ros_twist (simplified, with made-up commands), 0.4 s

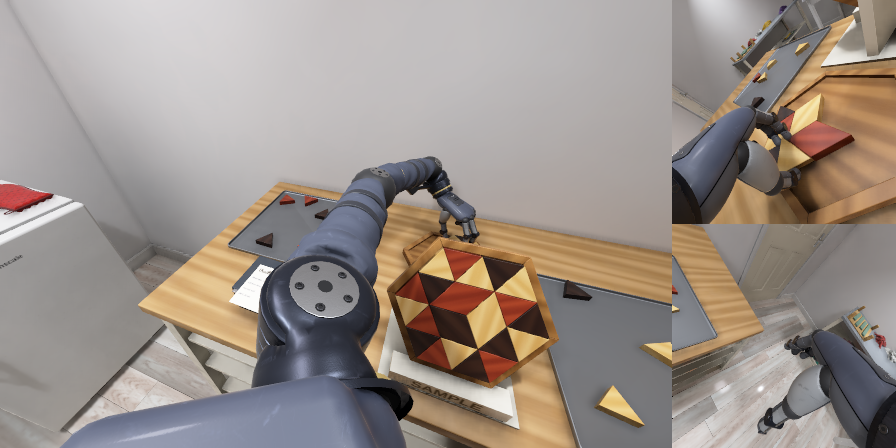R 598 -216 341, 0 0 -100, 100 0 0, 96, tips 15 -12 123, 21 106 124, 4 106 125, -13 107 122, -28 104 102. L 511 575 42, 10 -20 -97, -45 86 -23, 41, tips 15 -18 124, 25 -75 125, 6 -74 125, -10 -42 56, -22 -41 52. Base. Head 80 37. Camera 66 86 527, 14 78 -61, 98 -18 0

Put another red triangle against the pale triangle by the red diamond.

right_twist: {linear: {x: 0.000, y: 0.000, z: 0.000}, angular: {x: 0.00, y: 0.00, z: 0.00}}
right_gripper: {position: 0.096}
right_thumb: {thumb_x: 0.000, thumb_y: 0.000, thumb_z: 0.000}
right_index: {index_x: 0.000, index_y: 0.000, index_z: 0.000}
right_middle: {middle_x: 0.000, middle_y: 0.000, middle_z: 0.000}
right_ring: {ring_x: 0.000, ring_y: 0.000, ring_z: 0.000}
right_little: {little_x: 0.000, little_y: 0.000, little_z: 0.000}
left_twist: {linear: {x: -0.116, y: 0.088, z: 0.081}, angular: {x: 0.04, y: 0.02, z: 0.55}}
left_gripper: {position: 0.055}
left_thumb: {thumb_x: 0.000, thumb_y: 0.014, thumb_z: 0.000}
left_index: {index_x: -0.003, index_y: -0.014, index_z: 0.000}
left_middle: {middle_x: 0.000, middle_y: -0.014, middle_z: 0.000}
left_ring: {ring_x: 0.000, ring_y: 0.001, ring_z: 0.022}
left_little: {little_x: 0.001, little_y: 0.008, little_z: 0.009}
cmd_vel: {linear: {x: 0.000, y: 0.000}, angular: {z: 0.000}}
head: {pan: 0.00, tilt: 0.00}
